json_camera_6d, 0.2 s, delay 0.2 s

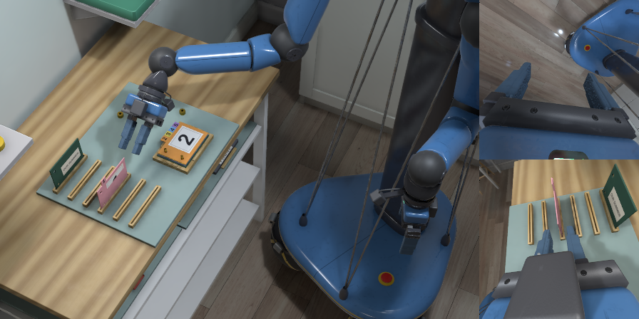R -268 -31 1956, -37 93 1, -89 -36 29, 28. L 374 159 1793, -2 63 78, 11 -77 63, 94. Base. Camera 1607, 0 -62 -78
{"right": {"position": [-0.268, -0.031, 1.956], "rotation": [-0.275, -0.097, -0.957, -0.888, -0.356, 0.291], "gripper": 0.028}, "left": {"position": [0.374, 0.159, 1.793], "rotation": [-0.993, -0.103, 0.053, 0.113, -0.769, 0.629], "gripper": 0.094}, "base": [0.000, 0.000, 0.000]}

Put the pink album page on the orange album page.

{"right": {"position": [-0.278, -0.004, 1.957], "rotation": [-0.276, -0.098, -0.956, -0.888, -0.355, 0.293], "gripper": 0.028}, "left": {"position": [0.374, 0.159, 1.793], "rotation": [-0.993, -0.103, 0.053, 0.113, -0.769, 0.629], "gripper": 0.094}, "base": [0.000, 0.000, 0.000]}
